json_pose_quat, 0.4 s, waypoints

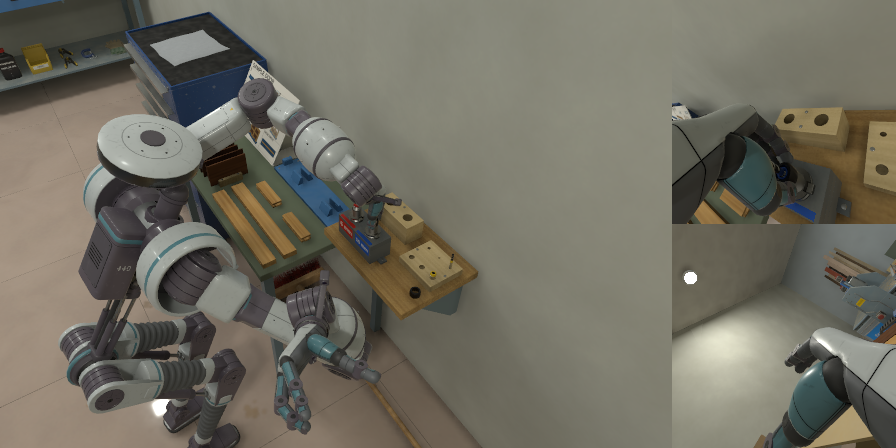R 109 -775 450, 2 -99 16, -97 2 23, 119, tips 21 -14 152, 30 130 154, 6 130 154. L 658 -269 136, -1 1 -100, -79 -61 0, 24, tips 22 -37 152, 33 -81 154, 9 -82 153. Camera -142 -1095 1217, 45 57 -69, 78 -63 -1
{"right": {"position": [0.109, -0.775, 0.450], "rotation": [0.592, 0.513, -0.397, 0.479], "gripper": 0.119, "thumb": [0.021, -0.014, 0.152], "index": [0.030, 0.130, 0.154], "middle": [0.006, 0.130, 0.154]}, "left": {"position": [0.658, -0.269, 0.136], "rotation": [0.002, -0.898, 0.441, 0.005], "gripper": 0.024, "thumb": [0.022, -0.037, 0.152], "index": [0.033, -0.081, 0.154], "middle": [0.009, -0.082, 0.153]}}

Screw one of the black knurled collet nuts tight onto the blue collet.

{"right": {"middle": [0.006, 0.130, 0.155]}, "left": {"position": [0.658, -0.268, 0.137], "rotation": [-0.003, -0.618, 0.786, 0.003], "gripper": 0.009, "thumb": [0.022, -0.047, 0.150], "index": [0.033, -0.074, 0.153], "middle": [0.009, -0.078, 0.152]}}
